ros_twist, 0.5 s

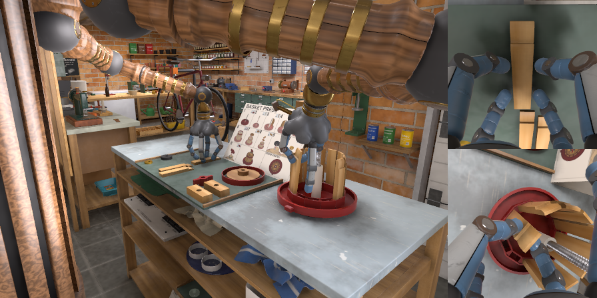R 611 -194 165, 25 41 -88, 84 -55 -2, 8, tips 0 -13 178, 116 0 177, 1 15 178, -115 0 177. L 664 363 35, 0 -1 -100, 66 -75 0, 56, tips 0 38 178, 38 0 179, 0 -38 179, -38 0 179. Base. Camera -117 -721 439, 61 74 -27, 77 -64 -2

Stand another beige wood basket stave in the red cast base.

right_twist: {linear: {x: 0.008, y: 0.012, z: -0.012}, angular: {x: -0.17, y: 0.10, z: -0.02}}
right_gripper: {position: 0.000}
right_thumb: {thumb_x: 0.000, thumb_y: 0.000, thumb_z: 0.000}
right_index: {index_x: 0.000, index_y: 0.000, index_z: 0.000}
right_middle: {middle_x: 0.000, middle_y: 0.000, middle_z: 0.000}
right_ring: {ring_x: 0.000, ring_y: 0.000, ring_z: 0.000}
left_twist: {linear: {x: -0.001, y: 0.001, z: -0.013}, angular: {x: 0.01, y: 0.00, z: 0.01}}
left_gripper: {position: 0.040}
left_thumb: {thumb_x: 0.000, thumb_y: -0.013, thumb_z: 0.000}
left_index: {index_x: -0.009, index_y: 0.000, index_z: -0.002}
left_middle: {middle_x: 0.000, middle_y: 0.009, middle_z: 0.000}
left_ring: {ring_x: 0.009, ring_y: 0.000, ring_z: -0.002}
cmd_vel: {linear: {x: 0.000, y: 0.000}, angular: {z: 0.000}}
